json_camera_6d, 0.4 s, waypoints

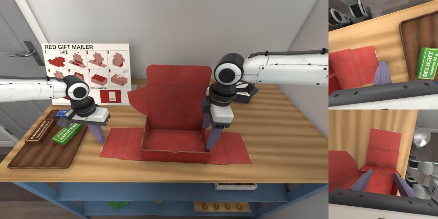R 157 91 525, 0 72 69, -5 69 -72, 80. L -263 123 606, 0 72 69, -99 -8 8, 0. Base. Head 0 44. Camera 1371, 0 -72 -69
{"right": {"position": [0.157, 0.091, 0.525], "rotation": [0.999, 0.031, -0.037, -0.048, 0.690, -0.722], "gripper": 0.080}, "left": {"position": [-0.263, 0.123, 0.606], "rotation": [-0.118, 0.687, -0.717, -0.993, -0.085, 0.082], "gripper": 0.000}, "base": [0.000, 0.000, 0.000], "head": [0.001, 0.768]}

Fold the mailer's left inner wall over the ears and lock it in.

{"right": {"position": [0.156, 0.101, 0.532], "rotation": [0.999, 0.035, -0.037, -0.051, 0.694, -0.719], "gripper": 0.081}, "left": {"position": [-0.249, 0.120, 0.601], "rotation": [-0.081, 0.815, -0.574, -0.990, 0.000, 0.140], "gripper": 0.000}, "base": [0.000, 0.000, -0.001], "head": [-0.001, 0.757]}
